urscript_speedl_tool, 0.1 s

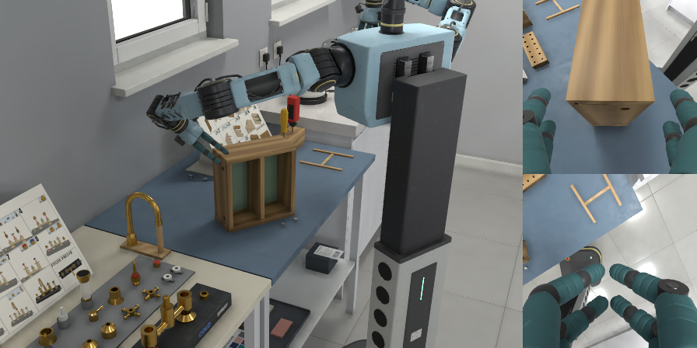R 394 544 2228, 0 100 0, 85 0 53, 4, tips 19 -12 130, 19 8 128, -19 8 129, -19 -9 129. L -155 765 1785, 63 70 33, 47 0 -88, 112, tips 19 66 131, 19 -66 131, -19 -66 131, -19 66 131. Base. Camera 1869, 0 43 90, 100 0 0

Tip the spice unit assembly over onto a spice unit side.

speedl(in_tool([0.000, 0.000, 0.000, 0.00, 0.00, 0.00]), a=5) # right
rq_move(255) # right
set_thumb([0.000, 0.111, -0.066]) # right
set_index([0.000, -0.145, -0.124]) # right
set_middle([0.000, -0.152, -0.126]) # right
set_ring([0.000, 0.144, -0.126]) # right
speedl(in_tool([0.000, 0.000, 0.000, 0.00, 0.00, 0.00]), a=5) # left
rq_move(0) # left
set_thumb([0.000, 0.000, 0.000]) # left
set_index([0.000, 0.000, 0.000]) # left
set_middle([0.000, 0.000, 0.000]) # left
set_ring([0.000, 0.000, 0.000]) # left
set_base([0.000, 0.000, 0.00])
